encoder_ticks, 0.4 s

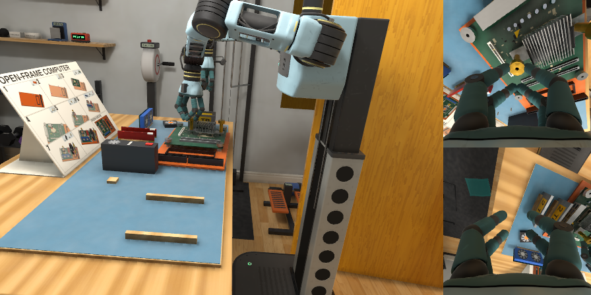R joints 109 79 -109 121 -87 87 111, 399 -322 168, 0 1 -100, -34 94 1, 30, tips 19 -23 131, 19 23 131, -19 23 131, -19 -23 131. L joints 104 -1 -116 85 103 -70 50, 430 -51 102, 5 7 -100, -86 51 0, 18, tips 19 17 130, 19 -17 131, -19 -7 127, -19 7 127. Torso joints 748. Base. Camera 289 1030 396, 1 -94 -35, -100 -4 6
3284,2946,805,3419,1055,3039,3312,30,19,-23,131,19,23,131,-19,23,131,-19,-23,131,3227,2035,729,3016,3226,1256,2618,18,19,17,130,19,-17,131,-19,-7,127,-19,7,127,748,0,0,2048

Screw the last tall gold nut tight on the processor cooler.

3284,2947,805,3420,1054,3039,3313,30,19,-23,131,19,23,131,-19,23,131,-19,-23,131,3191,2054,768,3021,3159,1278,1906,4,19,9,128,19,-4,126,-19,-5,126,-19,5,126,749,0,0,2048
